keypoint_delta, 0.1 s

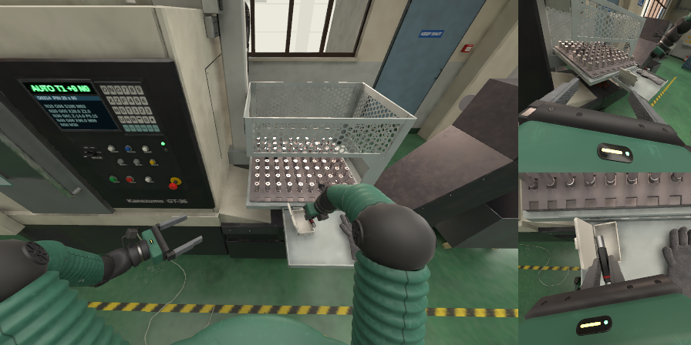R 231 677 445, -7 95 31, 98 0 21, 19. L -257 595 337, 70 28 65, 68 2 -74, 110. Base. Head 0 42. Camera 827, 0 67 74, 100 0 0

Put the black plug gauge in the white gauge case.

R508525520522499509486499499 L500500500500500499500500499
